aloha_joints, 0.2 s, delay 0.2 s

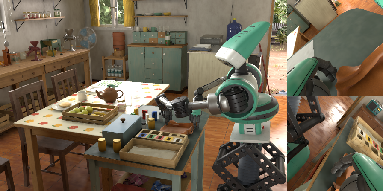R joints 66 85 -84 128 107 -51 -65, 315 -206 828, 1 0 -100, -5 100 0, 40, tips 15 20 124, 23 74 125, 7 74 125, -10 40 66, -22 39 59. L joints 80 -7 -86 48 98 -53 -43, 514 -200 828, -1 0 -100, -3 100 0, 40, tips 14 -20 124, 24 -75 125, 6 -74 125, -10 -40 66, -21 -39 60. Torso joints 241. Base. Camera -79 1595 1594, 38 -88 -29, -92 -39 -2
[1.391, -0.123, -1.506, 0.836, 1.704, -0.927, -0.742, 0.41, 0.014, -0.020, 0.124, 0.024, -0.075, 0.125, 0.006, -0.074, 0.125, -0.010, -0.040, 0.066, -0.021, -0.039, 0.060, 1.148, 1.482, -1.458, 2.226, 1.859, -0.882, -1.133, 0.41, 0.015, 0.020, 0.124, 0.023, 0.074, 0.125, 0.007, 0.074, 0.125, -0.010, 0.040, 0.066, -0.022, 0.039, 0.059, 0.241, 0.000, 0.000, 0.000]

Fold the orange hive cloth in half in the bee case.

[1.403, -0.108, -1.501, 0.862, 1.702, -0.936, -0.726, 0.51, 0.015, -0.014, 0.124, 0.024, -0.079, 0.125, 0.007, -0.080, 0.125, -0.010, -0.040, 0.066, -0.021, -0.039, 0.060, 1.158, 1.489, -1.446, 2.238, 1.865, -0.897, -1.120, 0.52, 0.015, 0.014, 0.124, 0.023, 0.080, 0.125, 0.007, 0.080, 0.125, -0.010, 0.040, 0.066, -0.021, 0.039, 0.059, 0.241, 0.000, 0.000, 0.000]
